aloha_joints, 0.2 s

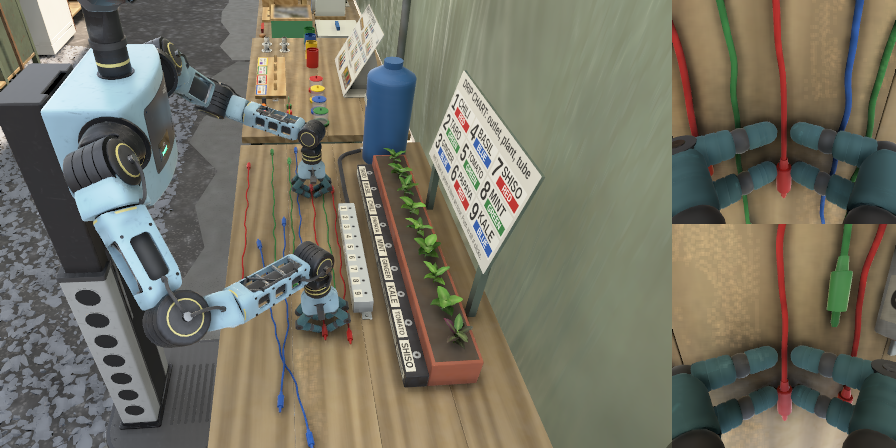R joints 24 40 -49 96 40 -78 41, 449 -209 -7, 13 2 -99, 99 0 13, 9, tips 19 -12 109, 19 13 109, -19 13 109, -19 -13 108. L joints 21 45 -37 88 49 -82 23, 448 315 -7, 0 -1 -100, -100 0 0, 9, tips 19 12 109, 19 -13 109, -19 -13 109, -19 13 109. Torso joints 790. Base. Camera 376 -958 926, 9 77 -63, 100 -9 3
[0.367, 0.784, -0.647, 1.529, 0.857, -1.426, 0.410, 0.08, 0.019, 0.012, 0.109, 0.019, -0.013, 0.109, -0.019, -0.013, 0.109, -0.019, 0.013, 0.109, 0.425, 0.689, -0.859, 1.677, 0.696, -1.369, 0.714, 0.08, 0.019, -0.012, 0.109, 0.019, 0.013, 0.109, -0.019, 0.013, 0.109, -0.019, -0.013, 0.108, 0.790, 0.000, 0.000, 0.000]

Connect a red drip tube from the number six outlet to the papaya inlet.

[0.369, 0.778, -0.650, 1.519, 0.855, -1.422, 0.406, 0.00, 0.019, 0.007, 0.109, 0.019, -0.008, 0.109, -0.019, -0.012, 0.109, -0.019, 0.011, 0.109, 0.427, 0.682, -0.862, 1.662, 0.694, -1.361, 0.709, 0.00, 0.019, -0.007, 0.109, 0.019, 0.008, 0.109, -0.019, 0.012, 0.109, -0.019, -0.011, 0.109, 0.790, 0.000, 0.000, 0.000]
